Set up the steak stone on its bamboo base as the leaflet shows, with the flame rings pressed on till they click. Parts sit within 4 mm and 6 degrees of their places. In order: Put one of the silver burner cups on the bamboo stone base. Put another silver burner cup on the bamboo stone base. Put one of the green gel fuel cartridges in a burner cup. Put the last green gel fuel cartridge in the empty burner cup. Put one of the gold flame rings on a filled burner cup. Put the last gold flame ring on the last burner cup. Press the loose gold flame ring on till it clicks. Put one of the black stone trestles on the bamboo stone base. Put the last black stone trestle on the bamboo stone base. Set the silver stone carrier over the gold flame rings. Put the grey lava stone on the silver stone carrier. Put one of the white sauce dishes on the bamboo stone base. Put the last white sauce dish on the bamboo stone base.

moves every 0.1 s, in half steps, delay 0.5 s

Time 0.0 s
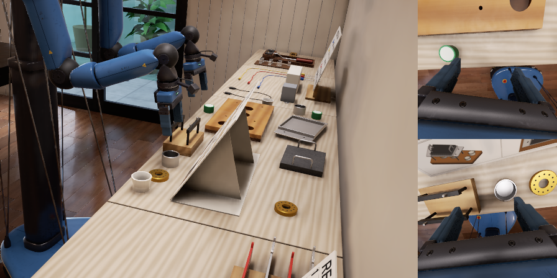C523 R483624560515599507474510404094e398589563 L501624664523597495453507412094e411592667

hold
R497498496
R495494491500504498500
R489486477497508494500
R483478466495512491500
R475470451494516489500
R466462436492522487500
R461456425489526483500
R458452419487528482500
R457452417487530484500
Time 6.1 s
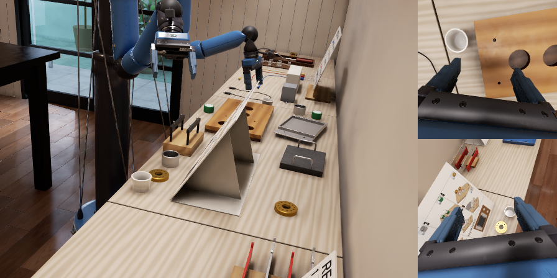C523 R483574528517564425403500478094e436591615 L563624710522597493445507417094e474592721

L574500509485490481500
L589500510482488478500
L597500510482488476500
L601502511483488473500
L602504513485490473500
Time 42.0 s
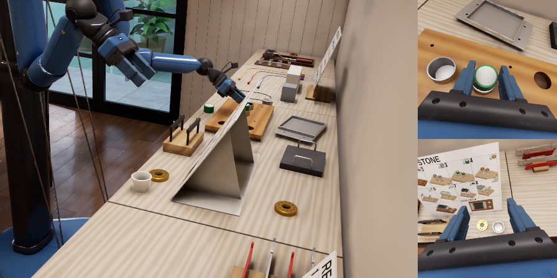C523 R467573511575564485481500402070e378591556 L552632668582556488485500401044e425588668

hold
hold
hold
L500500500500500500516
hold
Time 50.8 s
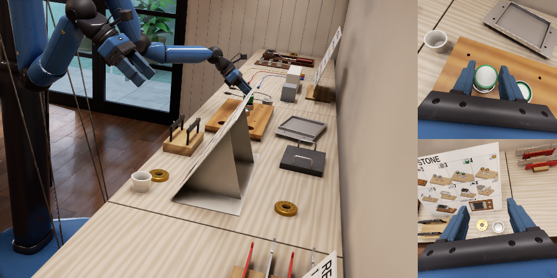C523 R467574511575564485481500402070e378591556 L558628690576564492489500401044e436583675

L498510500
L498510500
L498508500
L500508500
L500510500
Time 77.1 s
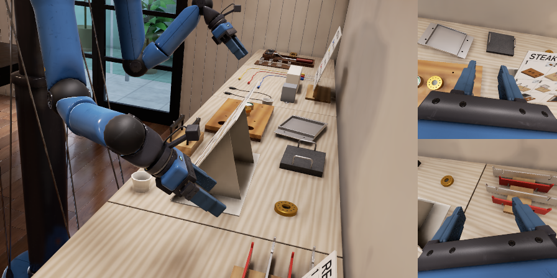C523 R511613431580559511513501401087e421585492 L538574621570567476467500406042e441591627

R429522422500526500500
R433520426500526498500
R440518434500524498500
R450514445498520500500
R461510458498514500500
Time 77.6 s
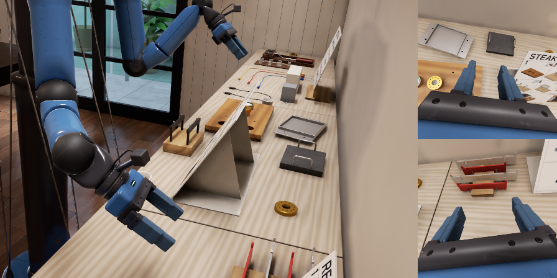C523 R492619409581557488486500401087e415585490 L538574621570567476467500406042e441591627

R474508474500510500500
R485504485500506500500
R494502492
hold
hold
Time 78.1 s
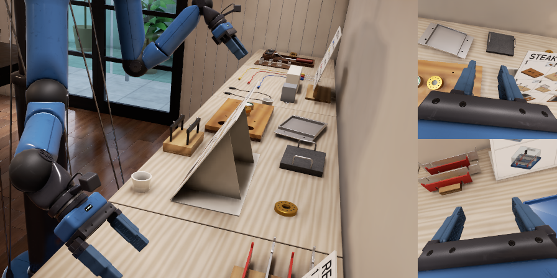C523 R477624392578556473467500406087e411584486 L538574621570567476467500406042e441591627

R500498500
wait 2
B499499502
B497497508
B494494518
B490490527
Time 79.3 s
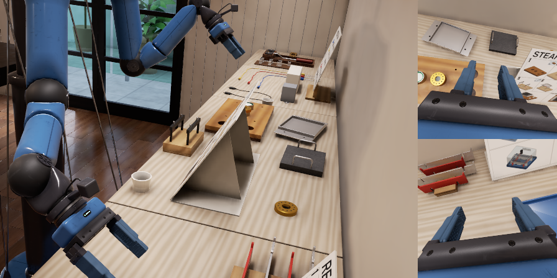C523 R481625393579556475469500405087e413584484 L533574626571567479472500404042e436591628

B475474570
B474472574
B473471577
B472470579
B471470580
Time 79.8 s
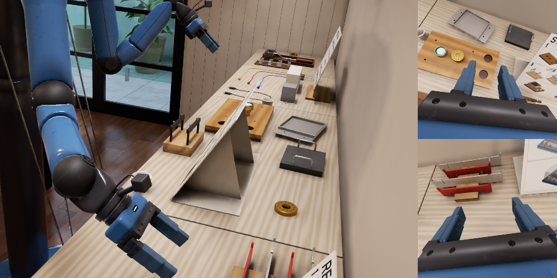C523 R504625405582556491489500401087e419584481 L507574645574567494492500400042e412591626

B471469580
B472470579
B473471577
B474472573
B476474569
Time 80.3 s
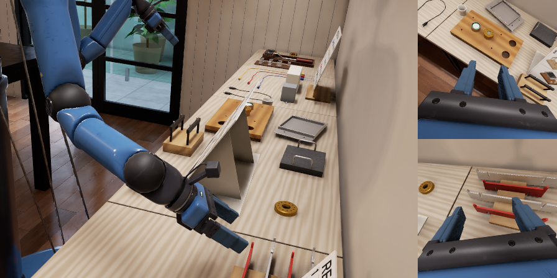C523 R532625431581556516519500402087e429584478 L465574661572567516522500402042e380591615

B478477563
B480479557
B482482549
B484485542
B487488533
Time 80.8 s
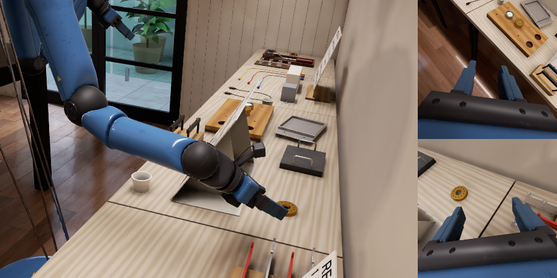C523 R552625463574556538546500411087e439584479 L422574664565567536548500413042e353591596

B491491525
B495495515
B498498506
hold
hold
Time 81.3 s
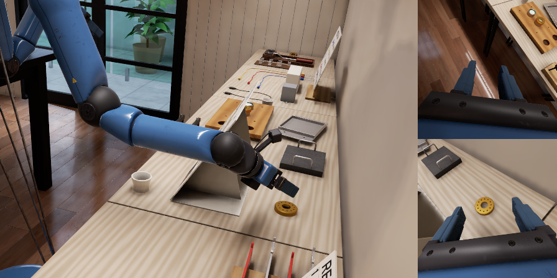C523 R559625485566556551561500421087e445584481 L395574660557567547563500423042e339591581

hold
hold
hold
R499506498
R500514500
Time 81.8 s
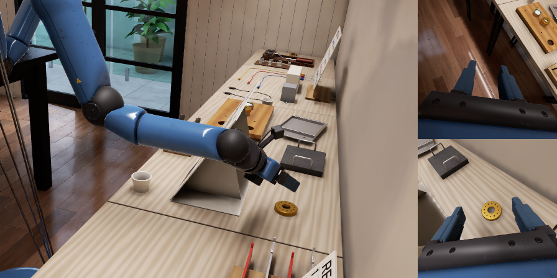C523 R560625489564556552563500422087e446584481 L392574659556567548565500424042e337591579

R500526500
R500536500500502500500
R500542500
R501540502
R504530502
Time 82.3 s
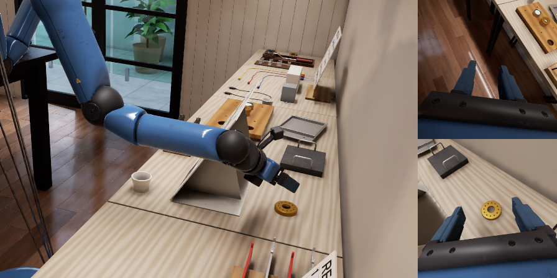C523 R559626489564556552563500422087e446583481 L391574659556567548565500424042e337591579

R504518502
hold
R501500502
hold
hold
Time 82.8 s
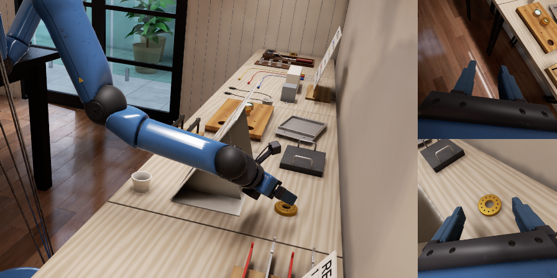C523 R560637489565556552562500422087e448582481 L391574659556567548565500424042e337591579

R503504501
R507508503
R514514510
R517522515499498498500
R521526517
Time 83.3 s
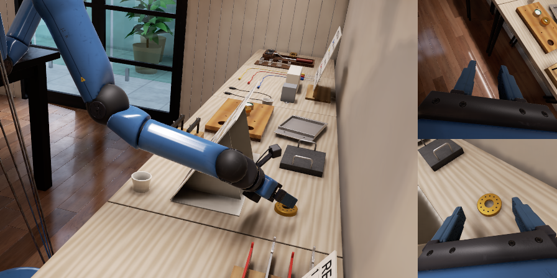C523 R560637489565556552562500422087e449582481 L391574659556567548565500424042e337591579

R521528517500500500500
R520526516
R518522512
R514516510
R510512508
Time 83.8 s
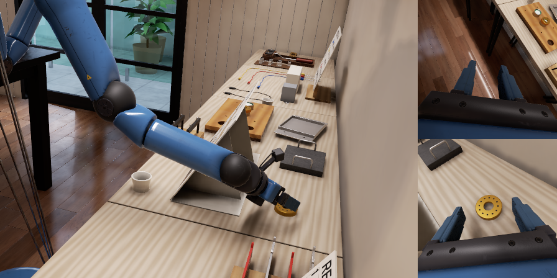C523 R564642492565556552563499422087e455579480 L391574659556567548565500424042e337591579

R506508506
R505504504
R501502502
hold
R499500498500500500460
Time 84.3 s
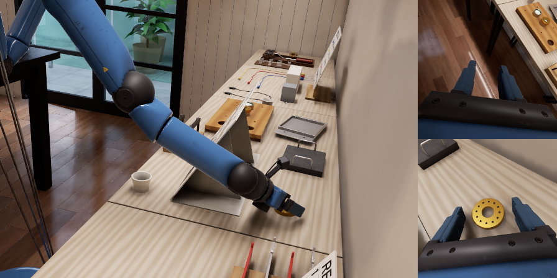C523 R569648496565556552563500422087e465572480 L392574659556567548565500424042e337591579

R500500500500500500460
R500500500500500500460
hold
R500498500500500500460
R500498500500500500460
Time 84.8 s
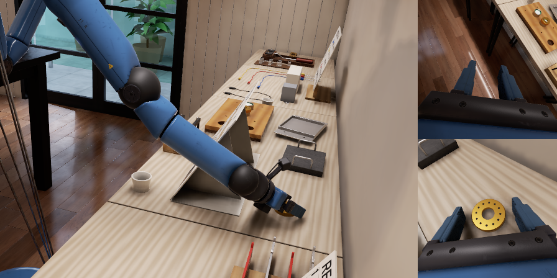C523 R569648496565556552563500422087e467570480 L391574659556567548565500424042e337591579

R500500500500500500490
R500500500500500500490
R500498500500500500490
hold
hold
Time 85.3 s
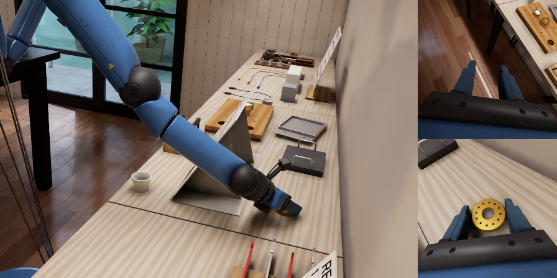C523 R569648496565556552563500422062e467570480 L392574659556567548565500424042e337591579

hold
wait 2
R499494498
R500486500
R500474500
R500460500
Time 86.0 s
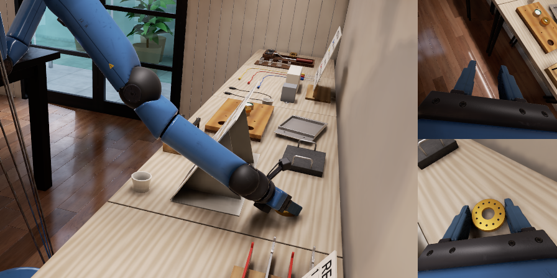C523 R569648497565556552563500422062e467570480 L392574659556567548565500424042e337591579

R497448499
R496436498
R498428497
R499424496
R498422494500502500500
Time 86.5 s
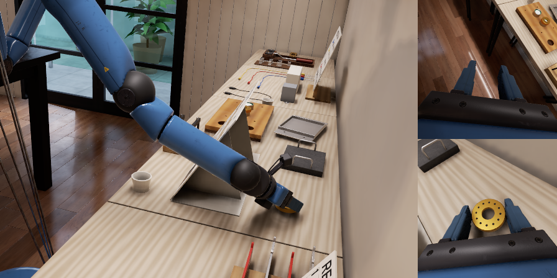C523 R570643496564556552563500422062e461575481 L392574659556567548565500424042e337591579

R496422493
R496422493502502499500
R494422492502502499500
R492422491500502500500
R489424491500502500500
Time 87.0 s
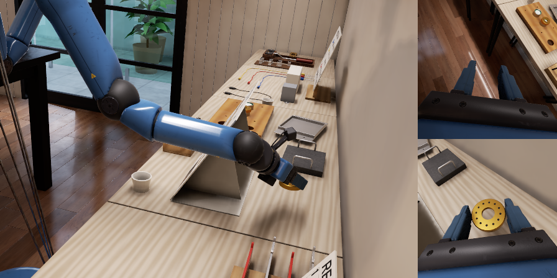C523 R569621495565556551562499422062e453580482 L392574659556567548565500424042e337591579

R486424493
R484426494500502500500
R479426497500504500500
R471428500
R462434508
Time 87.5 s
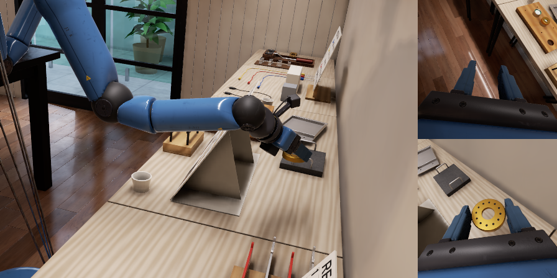C523 R566600493566556550560500420062e451581482 L391574659556567548565500424042e337591579

R457442519
R451454530
R446464541
R444476549500496500500
R446486555500492500500
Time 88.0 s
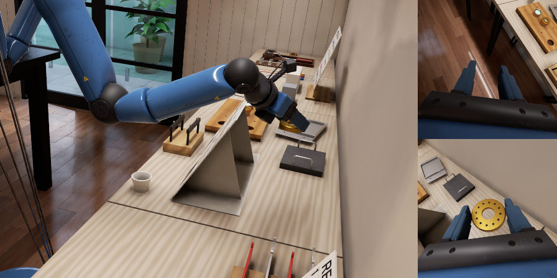C523 R560583492567556548558500419062e449582482 L392574659556567548565500424042e337591579

R446492560502490499500
R449496560502490499500
R450502562500490500500
R450504562501490502500
R453506563501488502500
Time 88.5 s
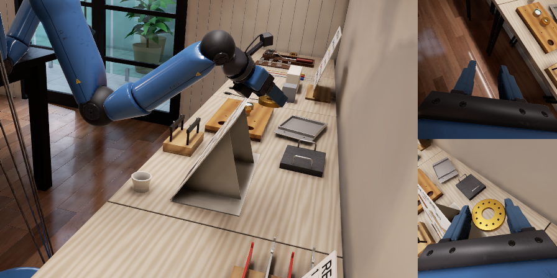C523 R544574505566556550561499421062e441586486 L391574659556567548565500424042e337591579

R454508564500488500500
R454508564500488500500
R454508564500486500500
R454510564500486500500
R458508559502486499500
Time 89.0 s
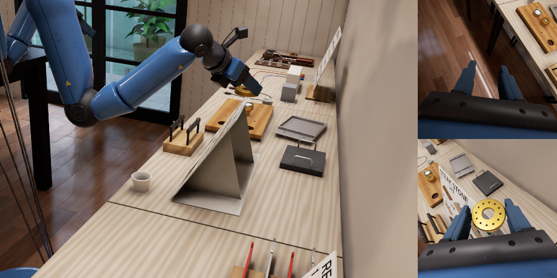C523 R531574521561556556568500426062e431589491 L391574659556567548565500424042e337591579

R474504537
R491500511
R498500501
hold
R498500504500498500500
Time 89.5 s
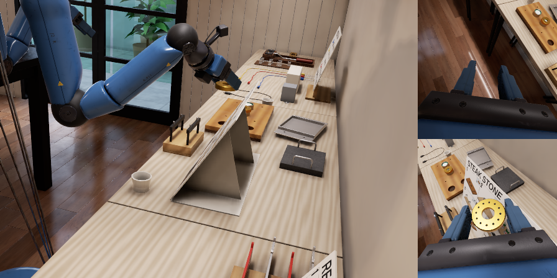C523 R519577538554556563576499435062e422591494 L391574659556567548565500424042e337591579

R482504527500494500500
R463510553500488500500
R455512566500486500500
R456510568500486500500
R457512565500486500500
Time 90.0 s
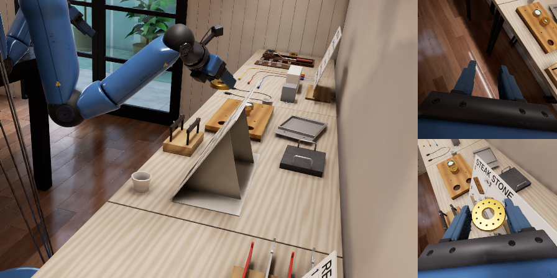C523 R517577540553556564577500436062e421591494 L392574659556567548565500424042e337591579

R457512565501486502500
R457512565501486502500
R458514566500484500500
R458514566500484500500
R457514565500486500500
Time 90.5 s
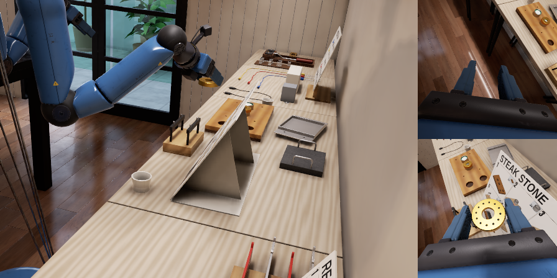C523 R506581557545556570584499446062e416592495 L391574659556567548565500424042e337591579

R457514565500488500500
R458514564503488501500
R458514564503486501500
R458518564500488500500
R459518565500488500500
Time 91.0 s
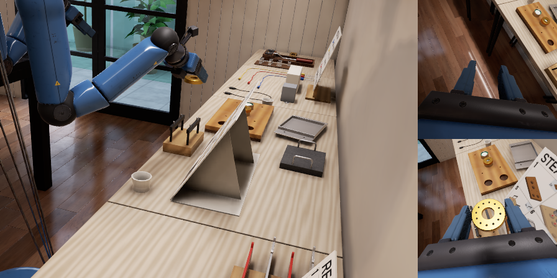C523 R495585575535556575591500458062e415592495 L391574659556567548565500424042e337591579

R459518565500488500500
R460520563500490500500
R459522561500490500500
R459522561500490500500
R460524563502492499500
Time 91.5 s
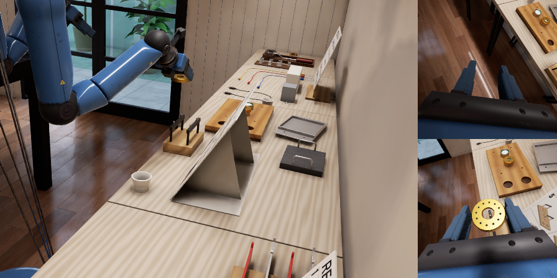C523 R482590595525556579595500469062e415591498 L391574659556567548565500424042e337591579

R460528560503492501500
R462530559501492502500
R461532557500492500500
R462536554500494500500
R463540553500494500500
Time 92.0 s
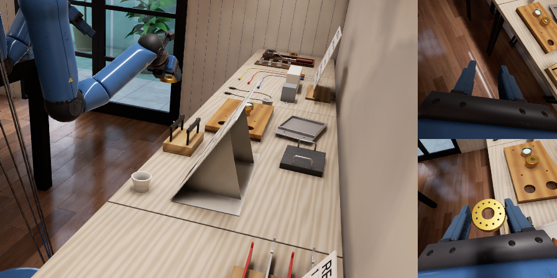C523 R471597613519556581597499478062e417591503 L391574659556567548565500424042e337591579

R465544552500494500500
R466546549500494500500
R468548545
R472550540500496500500
R474548537500496500500
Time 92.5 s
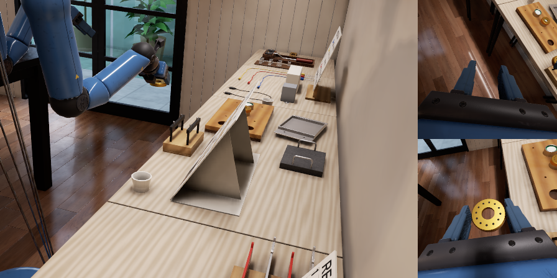C523 R462606627514556582599500484062e418590509 L391574659556567548565500424042e337591579

R478540529500496500500
R486530522
R490522514
R493512507
R497506502500498500500
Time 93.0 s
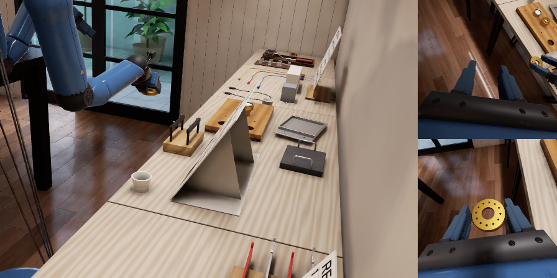C523 R452621640510556582599500488062e418588516 L391574659556567548565500424042e337591579

hold
hold
hold
B501500500
B503501498
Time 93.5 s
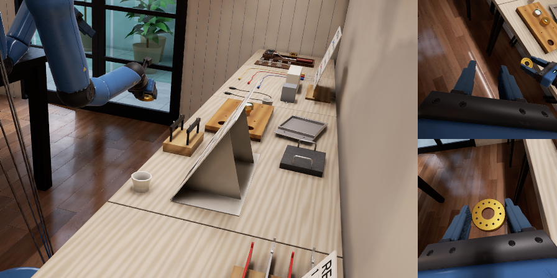C523 R450625643509556582599500489062e419587519 L391574659556567548565500424042e337591579

B506503495
B510505493
B514506491
B517507488
B519508486
B522509484
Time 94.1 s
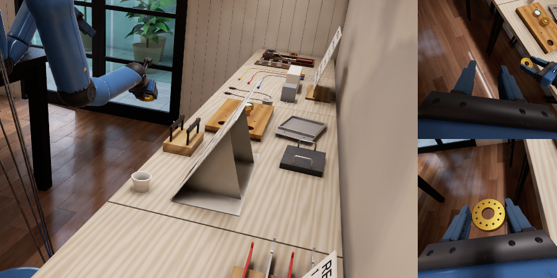C523 R452625643509556582599500489062e419587520 L393574660556567548565500424042e338591580

B525511482
B528512480
B530513478
B533513476
B534514475
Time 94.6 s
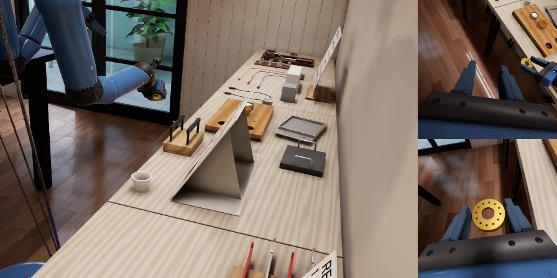C523 R462625649513556582599500484062e424587527 L404574668559567545561500421042e346591590

B536515475
B537515474
B538515472
B539516472
B540517472
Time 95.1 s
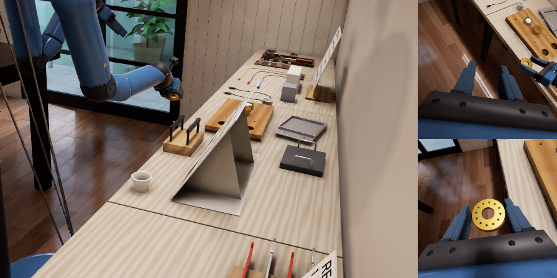C523 R482625657521556580597500475062e432587538 L426574682563567539553500415042e359591608

B540516471
B539516471
B539516472
B538516473
B537515473
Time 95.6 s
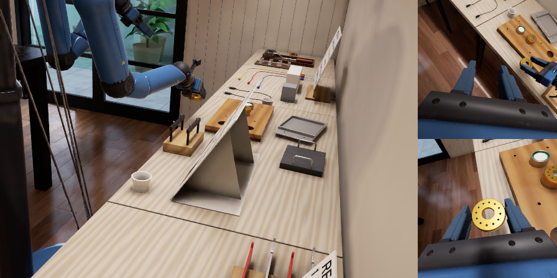C523 R503625663528556578594500466062e443587551 L450574693566567533545500411042e378591628

B535515474
B534514475
B532513477
B530512479
B528512480
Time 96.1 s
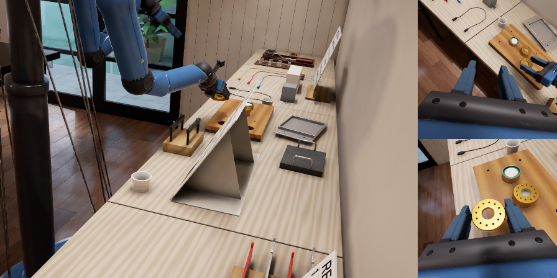C523 R528625668536556574590500456062e456587562 L478574703569567526535500406042e400591646

B525511482
B523510484
B519508486
B516507488
B513506490
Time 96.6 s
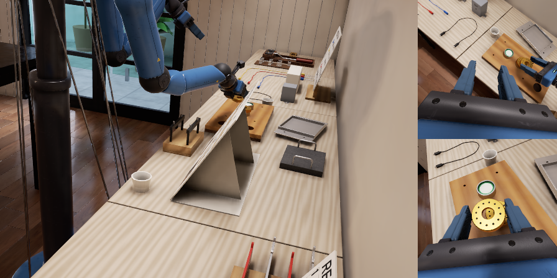C523 R550625669543556571585500448062e467587571 L504574709571567519526500404042e419591659

B510504493
B507502495
hold
hold
hold
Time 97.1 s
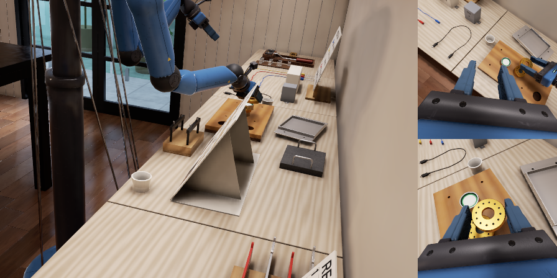C523 R560625670546556569583500444062e474587575 L516574712572567516522500402042e430591666

hold
hold
hold
R498502508500498500500
R495502518
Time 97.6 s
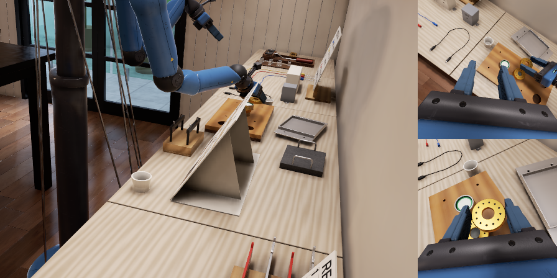C523 R562625669547556568582500443062e475587576 L518574712572567515521500402042e432591667

R492504532500494500500
R488506548500492500500
R484510564500490500500
R484514573500488500500
R486518565500490500500
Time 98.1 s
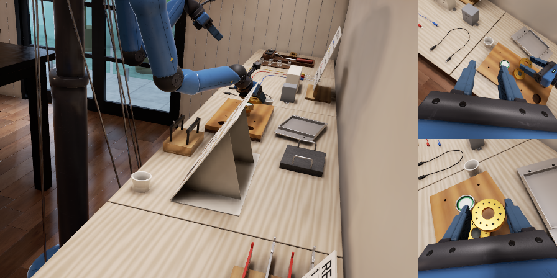C523 R561626672546556569583500444062e476587577 L518574712572567515521500402042e432591667

R486520552502492501500
R491518529
R496514512500498500500
R496506503500498500500
R498500499
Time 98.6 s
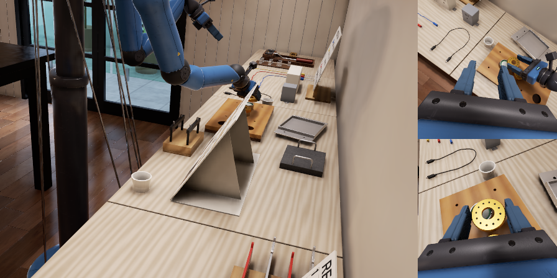C523 R558629688540556572588500452062e481582587 L518574712572567515521500402042e432591667

hold
hold
R500500500
R500504500
R500506500
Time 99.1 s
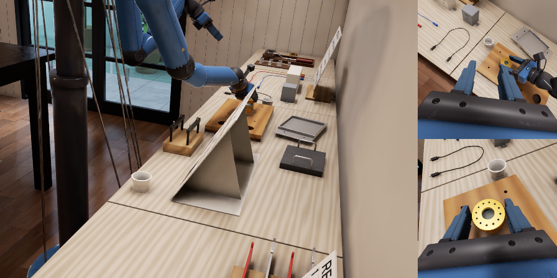C523 R557632692538556574589500454062e483580590 L518574712572567515521500402042e432591667

R500508500
R500508500
R500510500
R500508500
R500508500
R500510500
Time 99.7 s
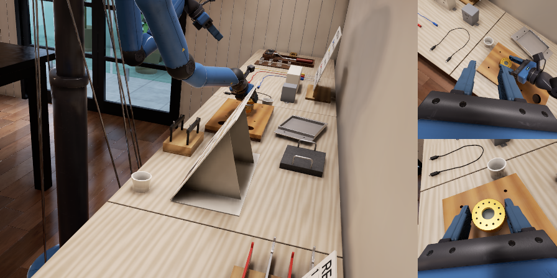C523 R557634692538556574589500454062e484580591 L518574712572567515521500402042e432591667

R500506500
hold
hold
R500500500500500500500
hold
